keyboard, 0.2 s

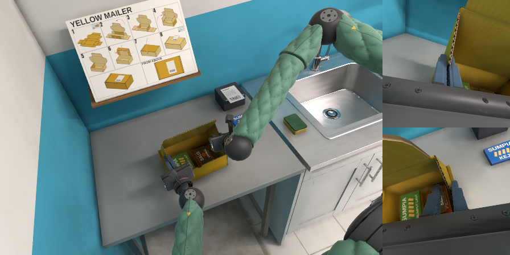R 7 810 729, -30 57 76, 94 5 33, 20. L -193 834 657, -46 0 89, 89 -5 46, 2. Base. Camera 956, -8 71 70, 99 12 0

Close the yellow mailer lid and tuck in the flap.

R> d12 r2 s27 L> x2
